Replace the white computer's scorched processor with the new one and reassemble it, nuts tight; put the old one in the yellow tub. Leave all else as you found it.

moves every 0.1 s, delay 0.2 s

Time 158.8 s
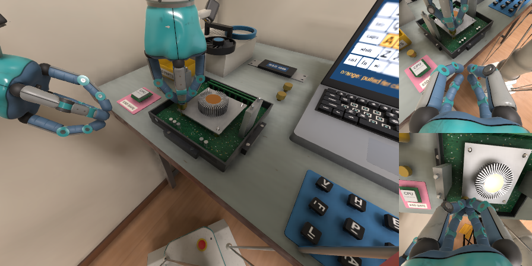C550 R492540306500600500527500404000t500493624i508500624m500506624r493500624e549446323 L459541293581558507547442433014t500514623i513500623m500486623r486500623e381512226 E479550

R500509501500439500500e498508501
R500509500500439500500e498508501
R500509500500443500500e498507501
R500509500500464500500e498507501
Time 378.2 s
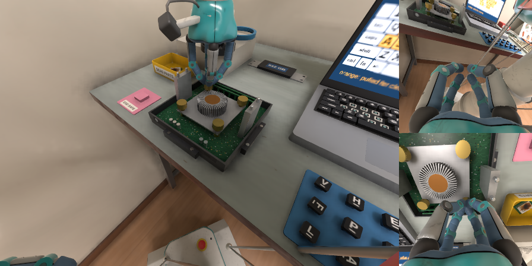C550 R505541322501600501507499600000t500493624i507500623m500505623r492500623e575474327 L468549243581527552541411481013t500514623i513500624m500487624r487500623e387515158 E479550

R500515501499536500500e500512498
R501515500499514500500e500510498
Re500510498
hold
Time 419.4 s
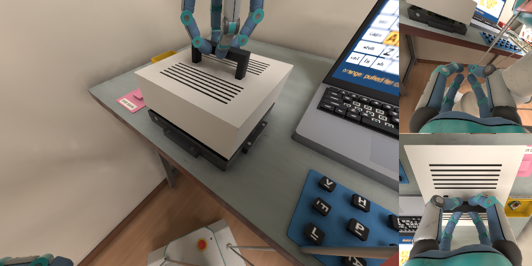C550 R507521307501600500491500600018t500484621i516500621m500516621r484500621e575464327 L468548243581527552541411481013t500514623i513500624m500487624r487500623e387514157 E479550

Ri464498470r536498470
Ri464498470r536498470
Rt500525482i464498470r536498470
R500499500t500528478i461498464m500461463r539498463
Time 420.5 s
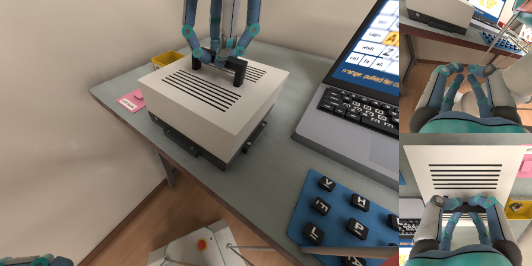C550 R507523307500600500491500600017t500485620i515500621m500516621r484500621e576466327 L468548243581527552541411481013t500514623i513500624m500487624r487500623e387514157 E479550

hold
R501508500
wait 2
R501505500
R501501500
R501498500
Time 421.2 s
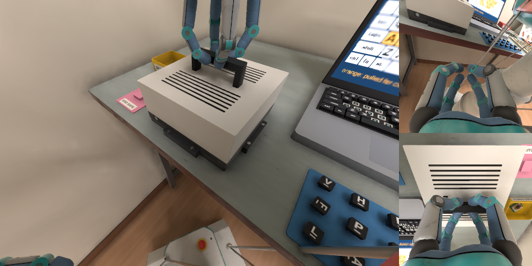C550 R507524307500600501491499600017t500485620i515500621m500516621r484500621e575466327 L468548243581527552541411481013t500514623i513500624m500487624r487500623e387515157 E479550

R501496500
hold
R501496500
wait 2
Rt500517490i474500483m500474483r526500483
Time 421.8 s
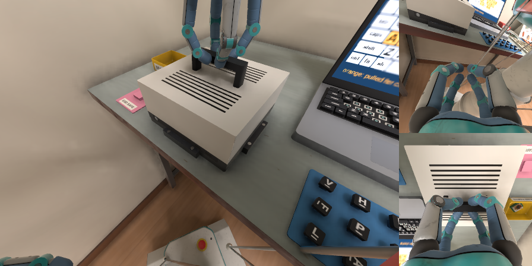C550 R507523307501600500491500600017t500485620i515500621m500516621r484500621e576466327 L468548243581527552541411481013t500514623i513500624m500487624r487500623e387514157 E479550

Rt500501500i499500500m500499500r501500500
R501496500t500499500i501500500m500501500r499500500
Rt500498499i501500499m500502499r498500499
Rt500498499i502500499m500502499r498500499
Rt500492500i509500500m500508500r491500500
R500496500t500480501i520500500m500520501r480500501
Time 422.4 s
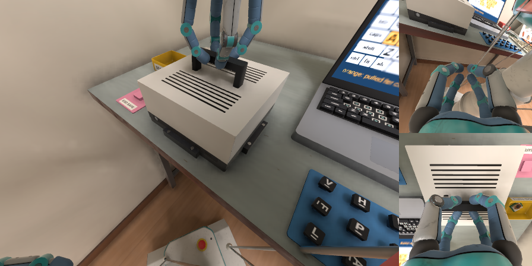C550 R507523307500600500491500600023t500481621i519500622m500519622r482500622e576465327 L468548243581527552541411481013t500514623i513500624m500487624r487500623e387514157 E479550

R500495500t500475501i525500500m500522501r478500501
R500492499t500485501i516500501m500516501r484500501
R501488499t500495501i507500501r492500501
R501482498
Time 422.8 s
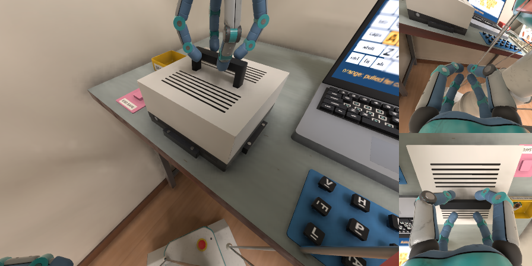C550 R507522307500600500491500600057t500464622i535500622m500534623r466500623e576465327 L468548243581527552541411481013t500514623i513500624m500487624r487500623e387514157 E479550

R501477496r499500500
R504475489
R507476482
R509479480
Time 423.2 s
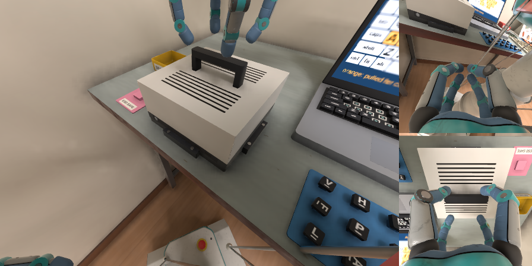C550 R507515306500600500491500600069t500458623i542500623m500541623r458500623e576461327 L468548243581527552541411481013t500514623i513500624m500487624r487500623e387514157 E479550

R508482481
R507486484
R505489488
R503493493
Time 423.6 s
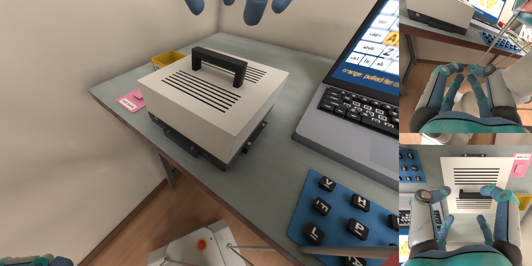C550 R510506299500600500491500600069t500458623i542500623m500542623r458500623e576455326 L468548243581527552541411481013t500514623i513500624m500487624r487500623e387514157 E479550

hold
hold
hold
hold
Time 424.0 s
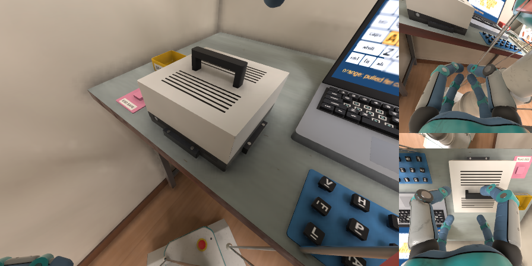C550 R512503295500600500491500600069t500458623i542500623m500542623r458500623e576453326 L468548243581527552541411481013t500514623i513500624m500487624r487500623e387514157 E479550

hold
hold
hold
hold
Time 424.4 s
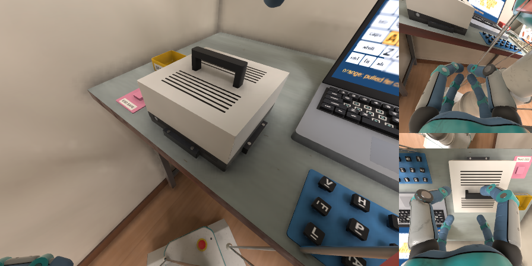C550 R512503295500600500491500600069t500458623i542500623m500542623r458500623e576453326 L468548243581527552541411481013t500514623i513500624m500487624r487500623e387514157 E479550

hold
hold
hold
hold
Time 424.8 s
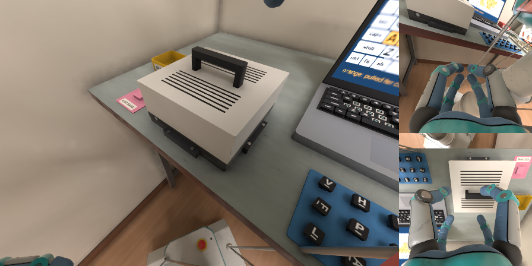C550 R511503295500600500491500600069t500458623i542500623m500542623r458500623e576453326 L468548243581527552541411481013t500514623i513500624m500487624r487500623e387514157 E479550

done
